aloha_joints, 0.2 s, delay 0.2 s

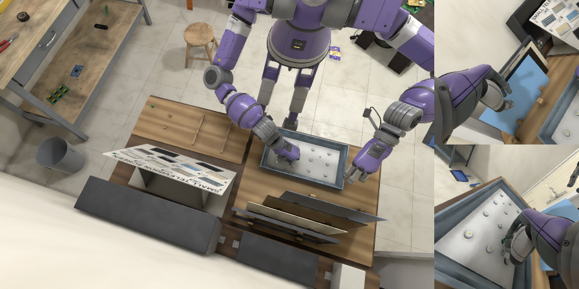R joints 63 19 -62 89 63 -58 -41, 455 80 869, 17 7 -98, -1 100 7, 0, tips 17 36 104, 19 54 105, 6 45 63, -10 43 56. L joints 59 71 -39 120 53 -49 21, 521 263 1063, 34 1 -94, -86 41 -31, 15, tips 15 -32 125, 23 -62 125, 6 -61 125, -10 -40 66. Torso joints 483. Camera 836 -28 1853, -34 -18 -92, -31 95 -7
[1.032, 1.246, -0.685, 2.086, 0.920, -0.850, 0.370, 0.15, 0.015, -0.032, 0.125, 0.023, -0.062, 0.125, 0.006, -0.061, 0.125, -0.010, -0.040, 0.066, 1.100, 0.323, -1.084, 1.561, 1.104, -1.013, -0.707, 0.00, 0.017, 0.036, 0.104, 0.019, 0.054, 0.105, 0.006, 0.045, 0.063, -0.010, 0.043, 0.056, 0.483]

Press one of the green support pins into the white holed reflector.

[1.036, 1.248, -0.683, 2.090, 0.921, -0.854, 0.371, 0.14, 0.015, -0.032, 0.125, 0.023, -0.062, 0.125, 0.006, -0.061, 0.125, -0.010, -0.040, 0.067, 1.100, 0.332, -1.080, 1.582, 1.100, -1.021, -0.697, 0.00, 0.017, 0.035, 0.104, 0.019, 0.054, 0.106, 0.006, 0.044, 0.063, -0.010, 0.043, 0.056, 0.482]
